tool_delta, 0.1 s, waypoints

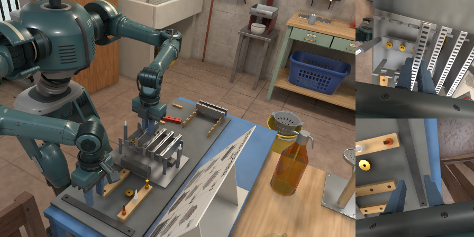R -166 664 571, 0 100 0, -46 0 -89, 34. L -43 634 854, 0 100 0, 88 0 -48, 11. Base. Camera 759, 6 56 83, 100 -10 0

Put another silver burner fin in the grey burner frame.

R500499499 L501501505500500501489 B500500500
